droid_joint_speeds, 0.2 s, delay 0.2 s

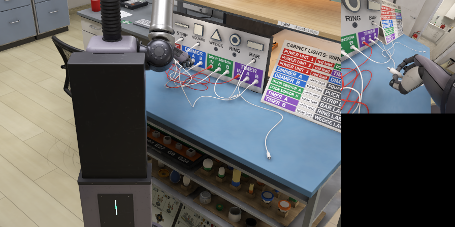R joints 141 4 5 116 116 58 13, 423 -282 1004, 35 -30 -89, -64 -77 0, 2, tips 15 28 89, 16 47 92, 6 38 52, -8 37 46. Torso joints 837. Base. Camera -1279 -173 1796, 85 -2 -52, -2 -100 1

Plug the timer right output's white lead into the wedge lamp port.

[-0.36, 0.29, -0.10, -0.90, -0.01, 0.14, -0.63, 1.00, 0.000, 0.000, 0.000, 0.000, 0.000, 0.000, 0.000, 0.000, 0.000, 0.000, 0.000, 0.000, 0.000, 0.000, 0.000, 0.00]
